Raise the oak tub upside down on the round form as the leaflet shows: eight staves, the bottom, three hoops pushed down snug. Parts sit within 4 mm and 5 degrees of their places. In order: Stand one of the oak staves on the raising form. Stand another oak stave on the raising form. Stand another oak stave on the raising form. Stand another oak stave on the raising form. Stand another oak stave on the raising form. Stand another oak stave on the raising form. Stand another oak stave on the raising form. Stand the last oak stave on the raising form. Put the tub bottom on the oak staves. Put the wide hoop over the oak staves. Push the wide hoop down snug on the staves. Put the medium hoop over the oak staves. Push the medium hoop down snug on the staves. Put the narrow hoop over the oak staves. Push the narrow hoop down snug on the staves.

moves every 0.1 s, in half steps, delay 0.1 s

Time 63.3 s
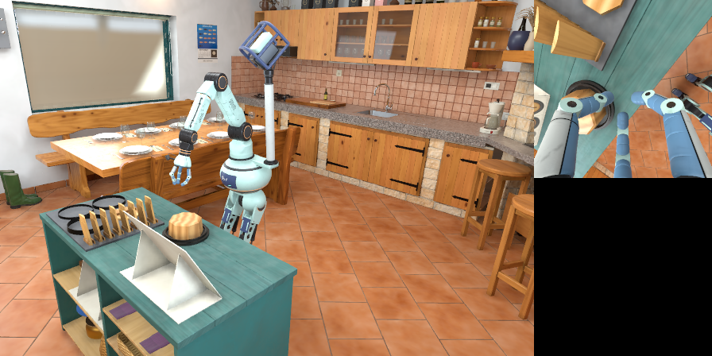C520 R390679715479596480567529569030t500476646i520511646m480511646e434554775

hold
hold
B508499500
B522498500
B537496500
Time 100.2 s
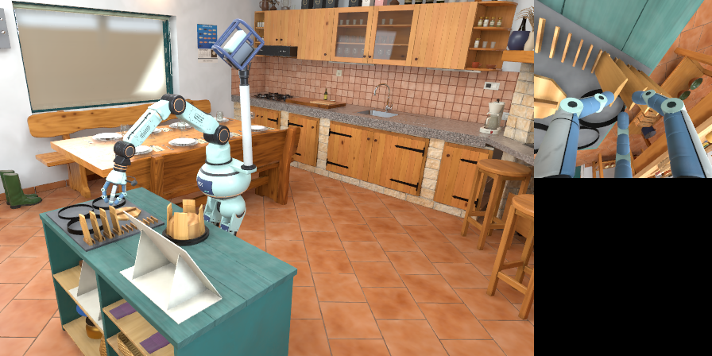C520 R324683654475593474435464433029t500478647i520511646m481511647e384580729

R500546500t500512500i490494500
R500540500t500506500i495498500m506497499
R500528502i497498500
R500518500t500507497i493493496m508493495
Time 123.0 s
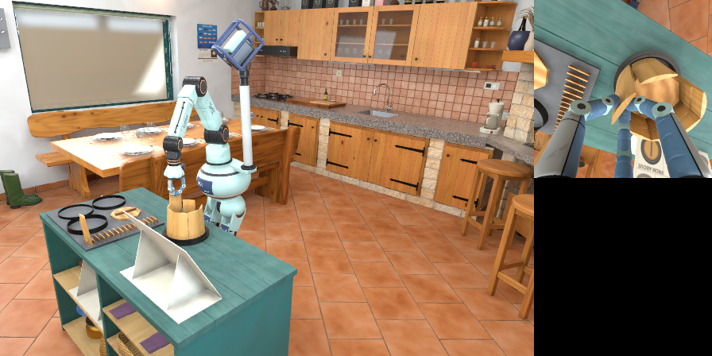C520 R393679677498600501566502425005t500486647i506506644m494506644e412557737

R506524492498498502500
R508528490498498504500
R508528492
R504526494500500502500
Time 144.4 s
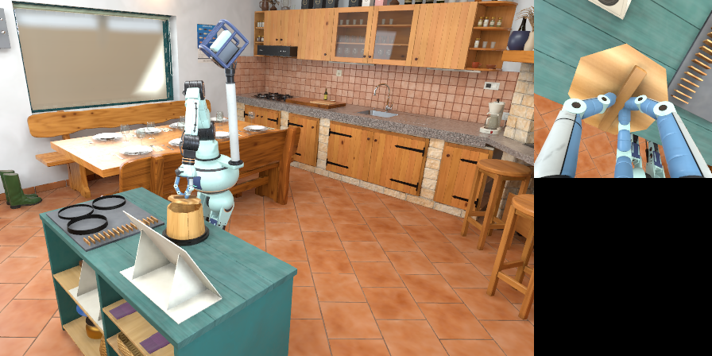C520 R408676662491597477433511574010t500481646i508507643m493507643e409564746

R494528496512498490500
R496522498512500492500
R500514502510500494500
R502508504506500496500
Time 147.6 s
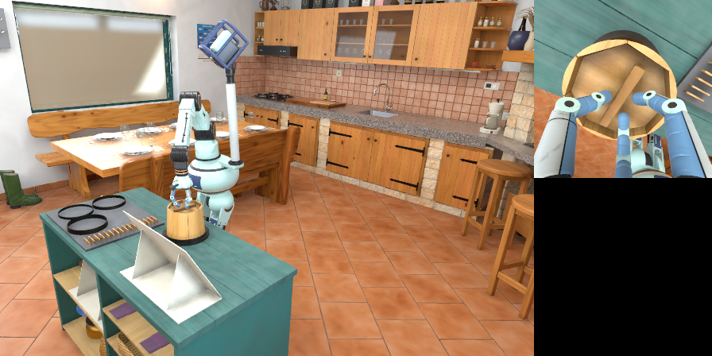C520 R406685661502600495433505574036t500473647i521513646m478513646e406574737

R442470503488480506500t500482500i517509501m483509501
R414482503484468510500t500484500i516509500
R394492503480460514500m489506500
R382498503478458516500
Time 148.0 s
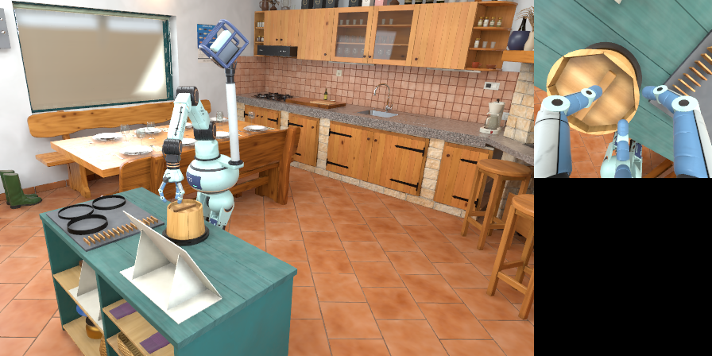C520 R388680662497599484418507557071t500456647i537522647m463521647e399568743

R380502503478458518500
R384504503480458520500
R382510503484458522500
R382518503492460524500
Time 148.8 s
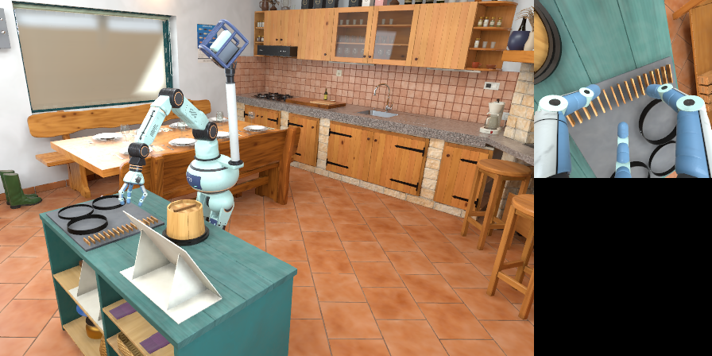C520 R337688662486593466401484497074t500455647i539523647m461523647e376576745

R386538501510462522500
R388538501510462522500
R388536501510462520500
R388532501510464520500
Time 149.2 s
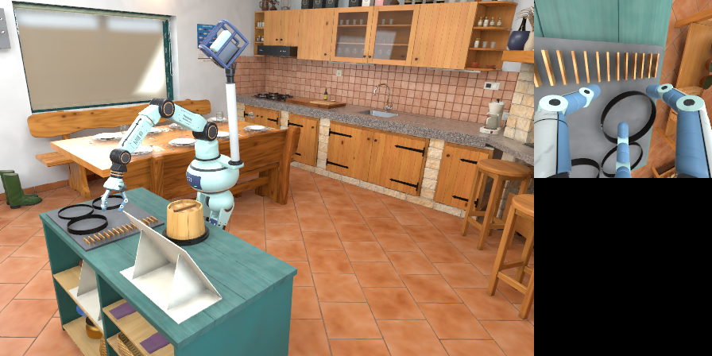C520 R315695663481593468409472471074t500455647i539523647m461523647e367586743

R386530501510462520500
R388526501510462520500
R390524501510464520500
R406518499510470518500
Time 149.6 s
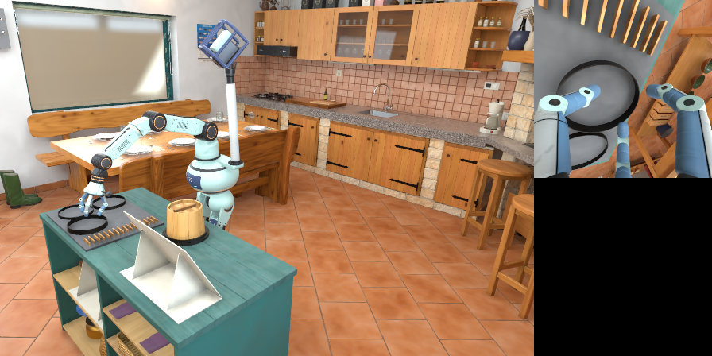C520 R286702663476592470428463441074t500455647i539523647m461523647e353609742

R432514499508478514500
R458508500504486508500
R482502498
hold
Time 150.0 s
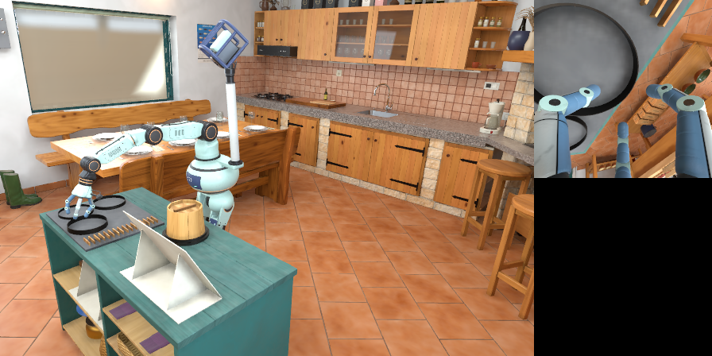C520 R276704663474592471438461432074t500455647i539523647m461523647e349624743

hold
hold
Rt500493501i506503501m494503501
Rt500472500i523513500m477514500
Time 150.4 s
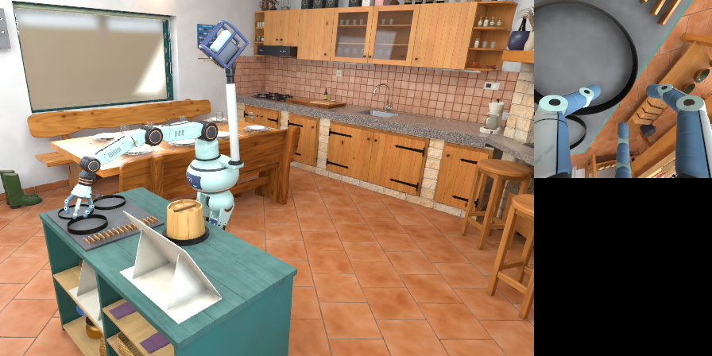C520 R276704663474592471438461432076t500454647i540523647m460523647e350623743

Rt500451490i543525491m457525491
Rt500448482i545526484m455526484
Rt500463481i536521481m464520481
hold
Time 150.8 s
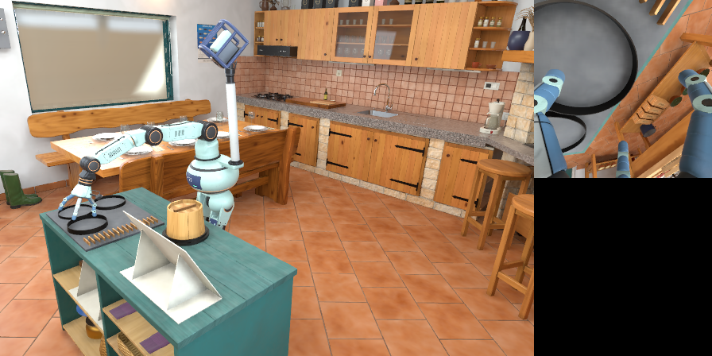C520 R276704663474592471438461432142t500401635i587550635m413550636e350623743

Rt500490492m491505493
hold
hold
R502512502
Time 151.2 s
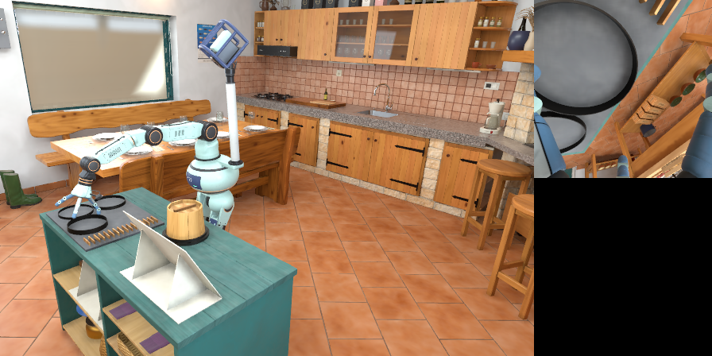C520 R276704663474592471438461432142t500391627i595555629m404555629e350623743

R504524504
R506538508500500502500
R508544510
R512536514
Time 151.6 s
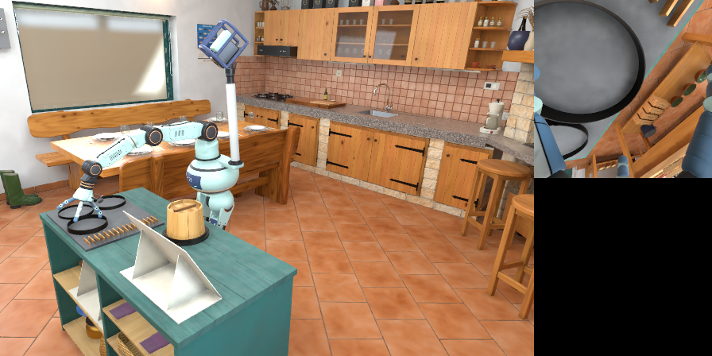C520 R277711664473592471438460432142t500391627i596555629m404555629e350624743

R518522520
R522508526
R526502528
R528500530
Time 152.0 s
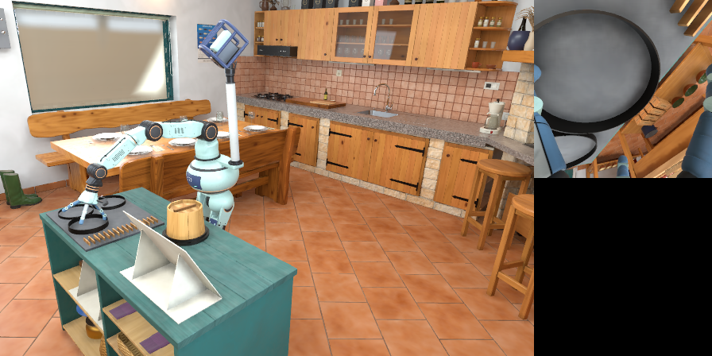C520 R282714669473592471438460432142t500392628i596555629m404555629e350614744

R528500530t500499499
R526500528
R526500528
R528498530
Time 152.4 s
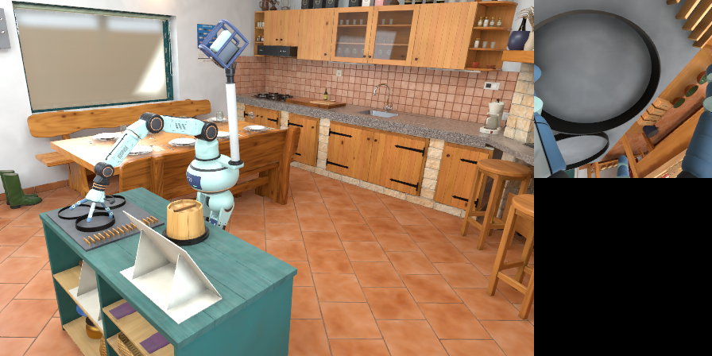C520 R287714676473592471438460432142t500392628i596555629m404555629e352604745

R528498528t500499499
R522498522
R514494516
R504482506
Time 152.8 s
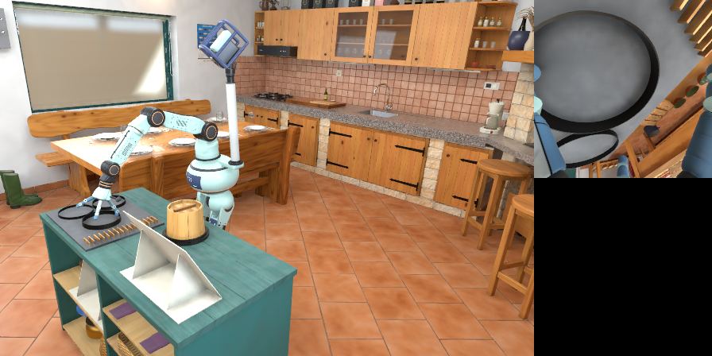C520 R292713681473592471438460432142t500391627i596555629m404555629e353598747

R498466498
R504454504
R514448514
R522458522502500498500
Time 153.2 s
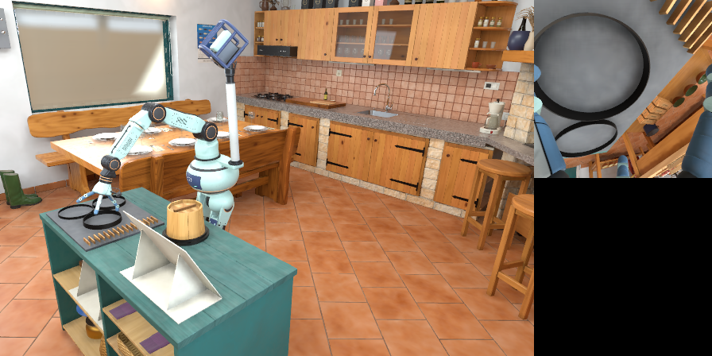C520 R293704682473592471438460432142t500391627i596555629m404555629e355590749

R522470522
R514486514
hold
R500500500
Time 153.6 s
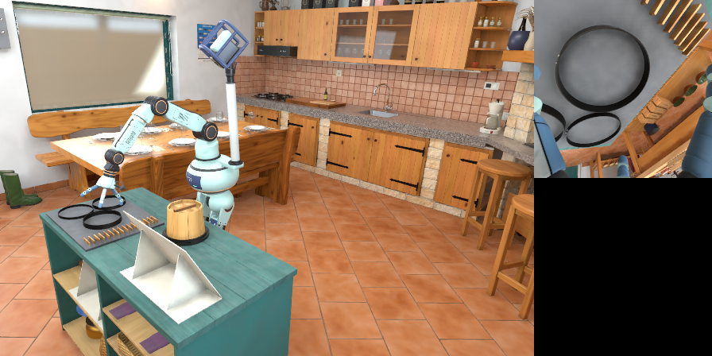C520 R297700685473592471438461432142t500391627i596555629m404555629e357585751

hold
R500500500500500498500
R498510500504500494500
R498520500510502492500
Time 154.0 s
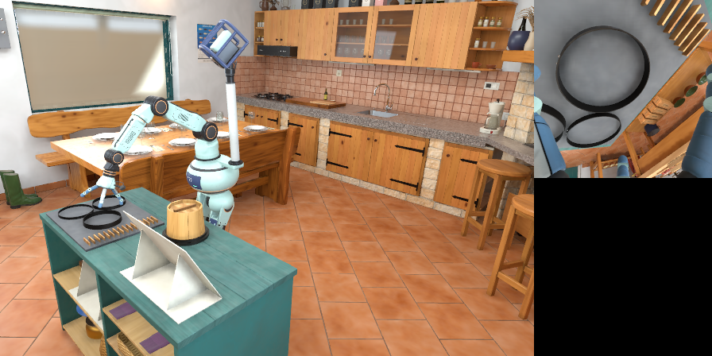C520 R297701685475593473437463431142t500391627i596555629m404555629e357586751

R498536498516502486500
R498548496520500480500
R496552498522498478500
R496554498522500480500
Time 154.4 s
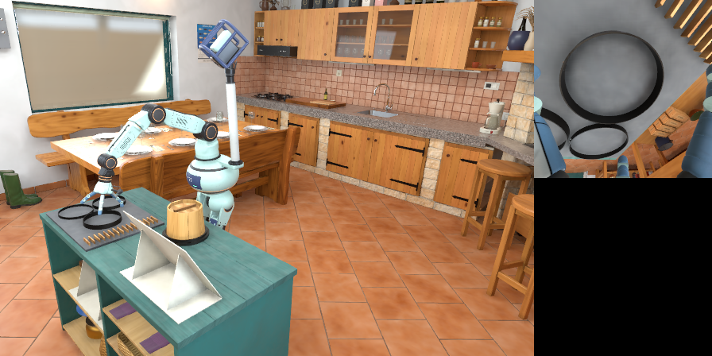C520 R296711686488598487433482427142t500391627i596555629m404555629e353600746

R498550498518500484500
R500544500514500486500t500506505i494496504m506497504
R500530500510500490500t500512510i488493508m512493508
R500520500506500494500i489493508
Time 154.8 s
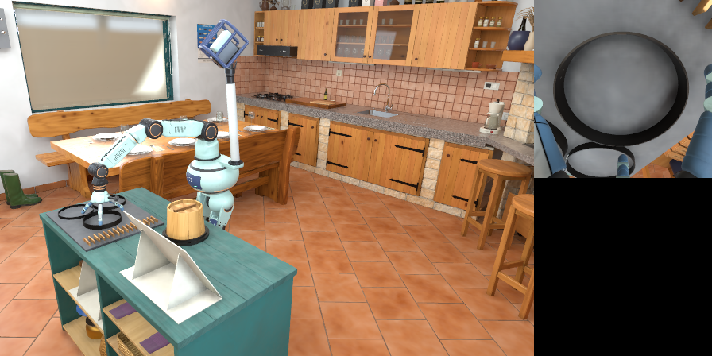C520 R296719686498600498432497427142t500394630i592553631m407553631e350614744

R500512500t500512510i489494509m510494508
Rt500508506m501499501
Rt500504502i494497504m507496505
Rt500509503i487492506m515492507
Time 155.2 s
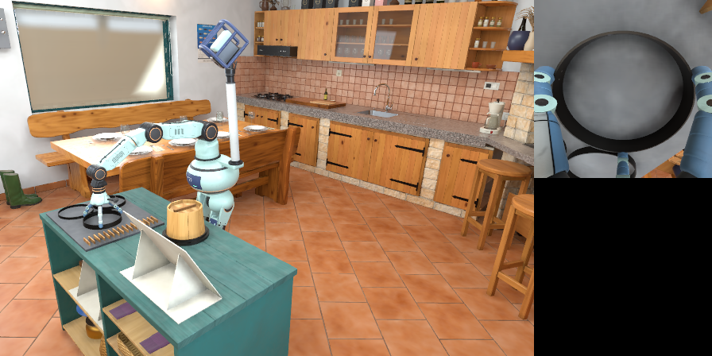C520 R297721686500600499432500426142t500402637i585550637m414550636e350620743

Rt500513505i480488508m522488510
Rt500514506i481489509
Rm520489510
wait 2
R502492500
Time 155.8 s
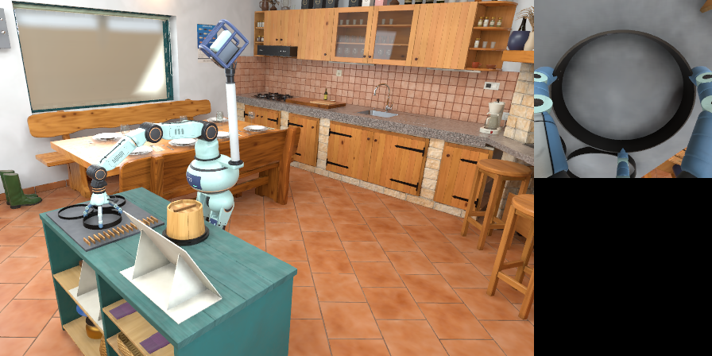C520 R296721686499600499432499427142t500403636i584548636m416548636e350620743

R504476498
R520452494496500502500
R542436492492500502500
R568426487488500504500
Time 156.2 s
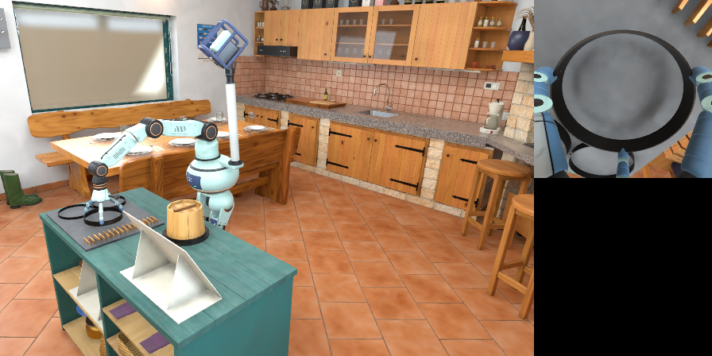C520 R301712685499600496432496427142t500403637i584548636m416548636e353607744

R590424483486500506500
R602422481484500506500
R604426481484500504500
R608430479484500504500
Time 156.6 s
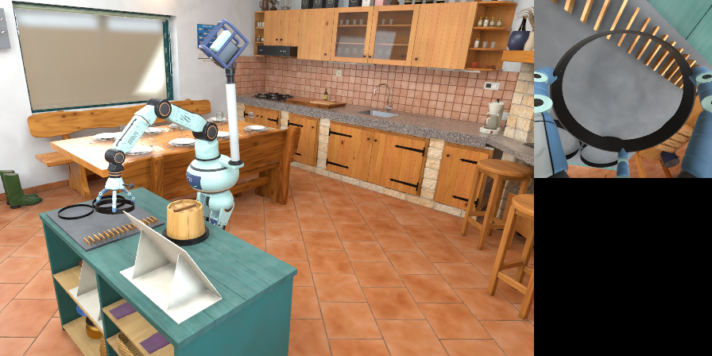C520 R322696680494598484433484428142t500403637i584548636m416548636e366581747

R608436479484500504500
R612440479484500504500
R614444477484500504500
R618452475486498502500
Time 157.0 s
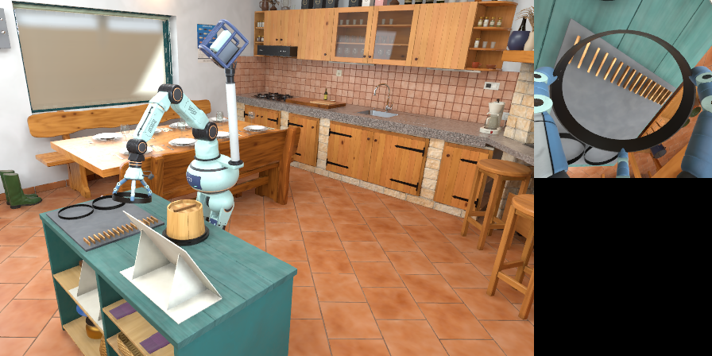C520 R347682675490595471433472431142t500403636i584548636m416548636e381565752

R618464475492498500500
R620478475498500496500
R624490473502500494500
R624496471506498492500
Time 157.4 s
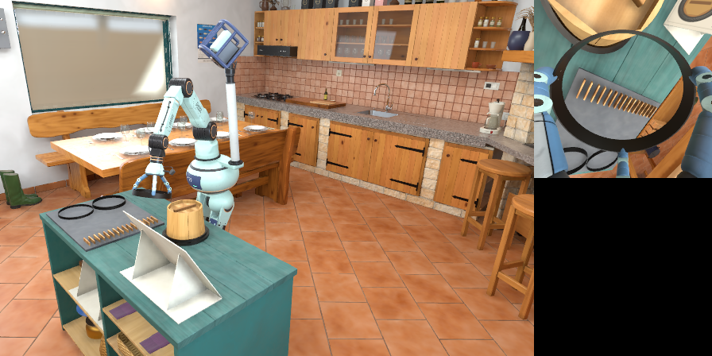C520 R371677670490594468433470432142t500403636i584548636m416548636e391560753

R624498471506498492500
R620500473506498492500
R608500477506498492500
R584498483
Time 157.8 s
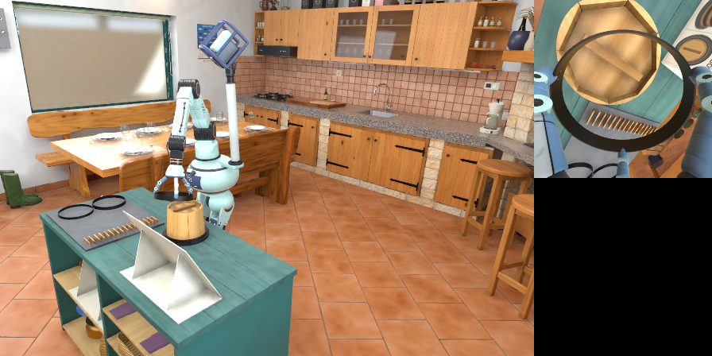C520 R401677663496596473432478430142t500403636i584548636m416548636e405562748

R556498489502498496500
R526498494
R506500498500500498500
hold
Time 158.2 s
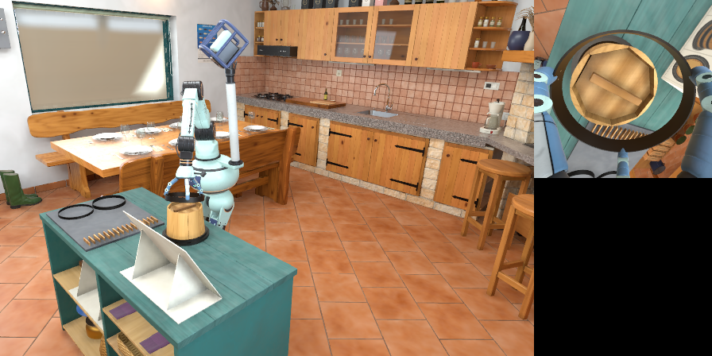C520 R408677662498596474432479429142t500403636i584548636m416548636e408563747

hold
R498510500510500498500
R496522498522500498500
R496528496524500498500
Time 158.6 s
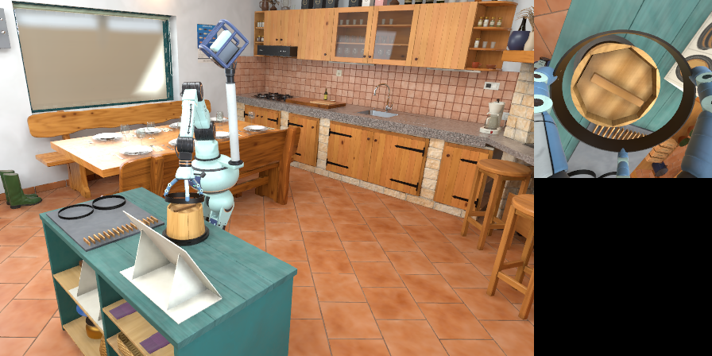C520 R408680662499598481432486428142t500403636i584548636m416548636e408566743

R498528494522500498500i481491509m518489509
R500520494518500498500
R500516494514500500500
R498514494510500500500
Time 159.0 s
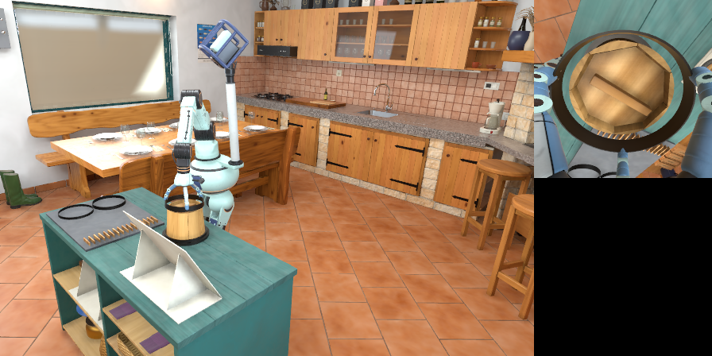C520 R408684661500600495432496427142t500403637i584549636m416548636e407573738

R500518498506500500500
R500524500504500500500
R500528500
R500526500
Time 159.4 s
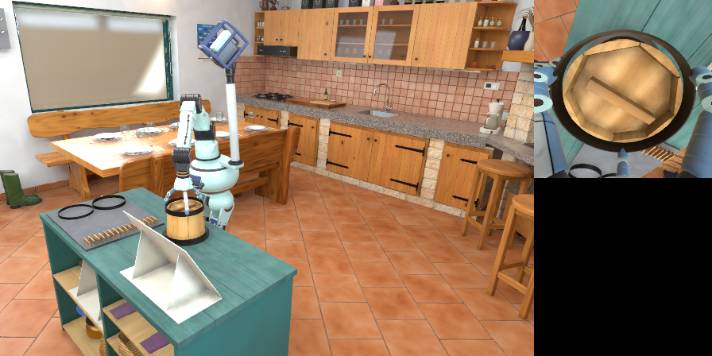C520 R408690660500600500432500427142t500403637i584549636m416548636e408579733

R500526500
R500520500
R500514500
hold
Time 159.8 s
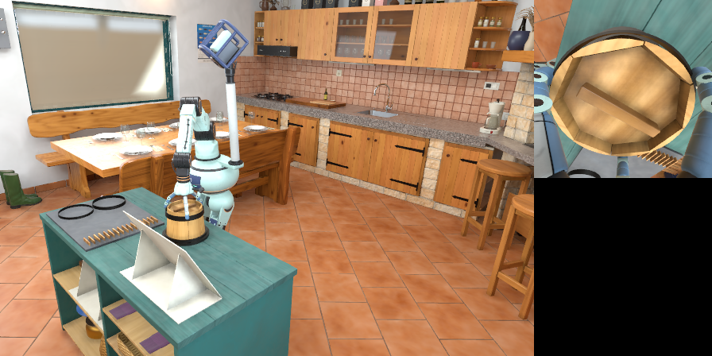C520 R408695660500600499432499427142t500403637i584549636m416548636e407582732

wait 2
R500500500t500507503i491495505m509495505
Rt500501500i500500501m500500501
R500494500t500498498i502501499m498501499
R500480500t500496497i504502498m496502498
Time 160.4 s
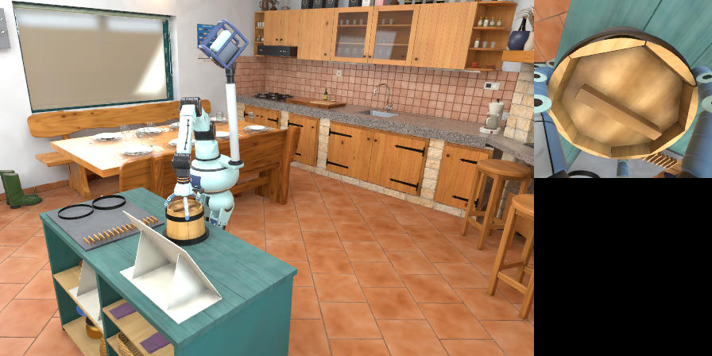C520 R408695660500600499432499427142t500403636i585549636m414549636e407582732

R506464498t500489492i509505493m491505494
R516452492498500498500t500490493i509505494m491505494
R538452480492502496500i507504495m494504495
R566462465488504496500t500497497
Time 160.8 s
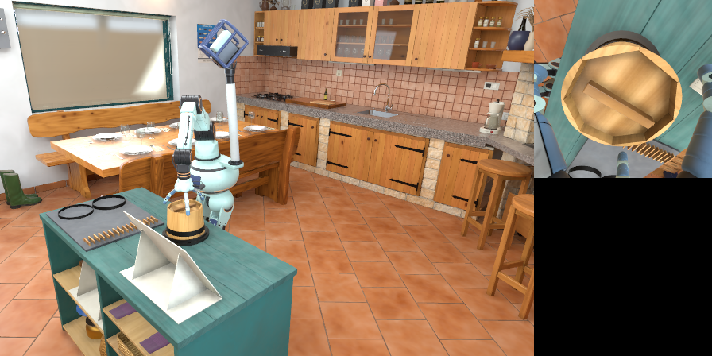C520 R410687659501600498432499427142t500393629i594554630m406554630e409577734

R591476451484506496500
R607488443480508494500
R613490441480508492500
R615490439480508490500
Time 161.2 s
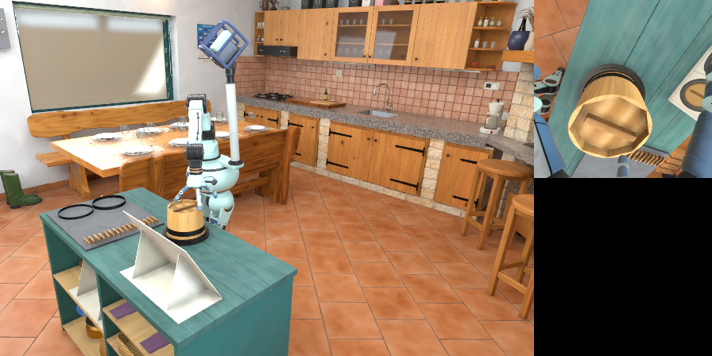C520 R431682648504599485428492431142t500392627i596555629m405555629e419580733

R603500445480506492500
R585518455482504494500
R556542473486504494500
R524568490
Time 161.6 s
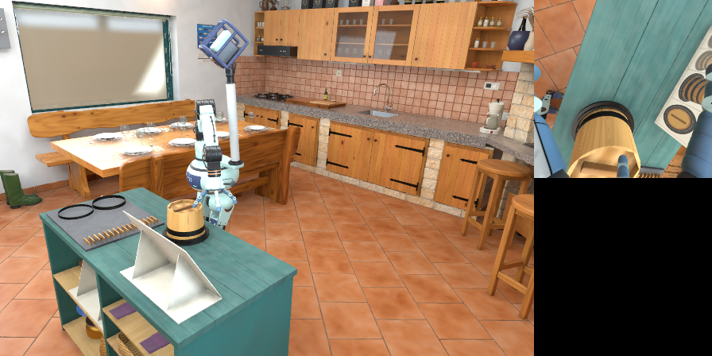C520 R452683637508596472425488435142t500392627i596555629m405555629e428587730

R502584500
R492584504
R494576504498500500500
R498566502
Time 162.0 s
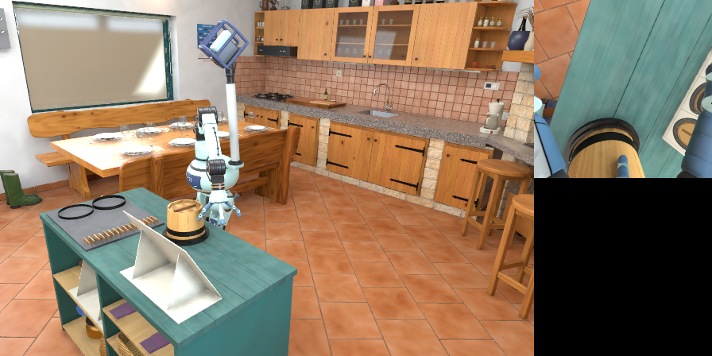C520 R453701636509595471424488436142t500392627i596555629m405555629e429596726

R500550500
R500532500
R500520500m499501499
hold
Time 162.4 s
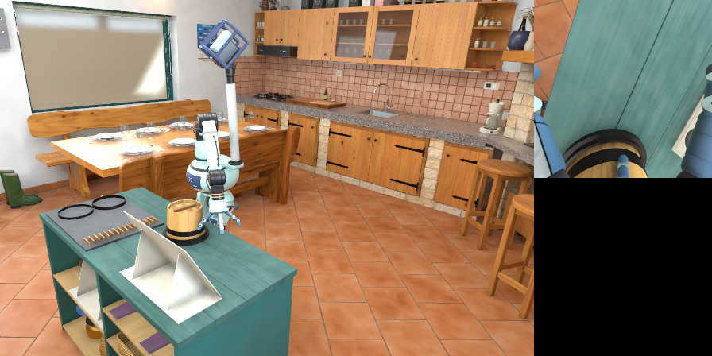C520 R453709636508595470424486436142t500392627i596555629m405556629e430601724

hold
R496510502m499499500
hold
R496500502m499498500
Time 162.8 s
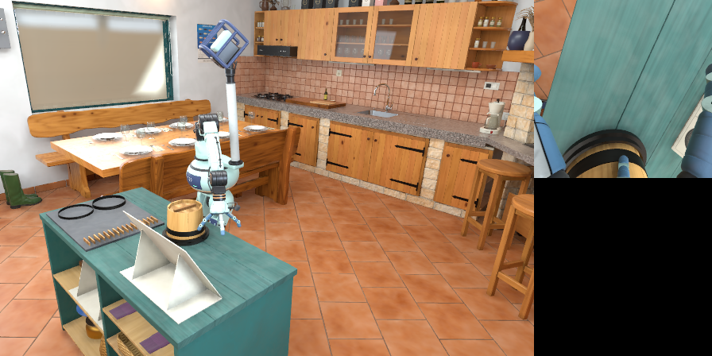C520 R453710636506595470424485437142t500392627i596555629m405556629e430601724

R498484500
R502452496m498498499
R506418494
R506400496m500501500
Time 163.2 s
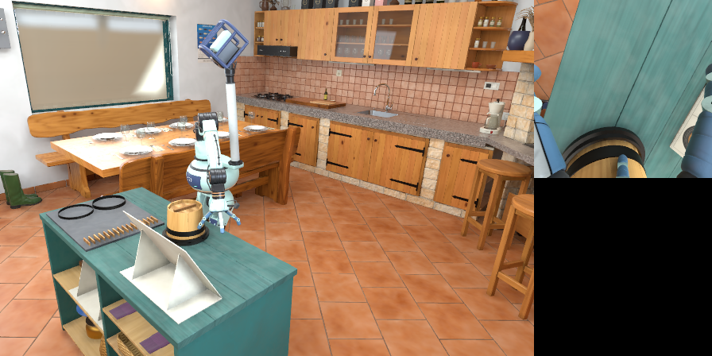C520 R453703636508595470424487436142t500392627i596555629m404554629e429595726

R502396500
R484414512502498502500
R458440532506494508500
R433470553508492512500
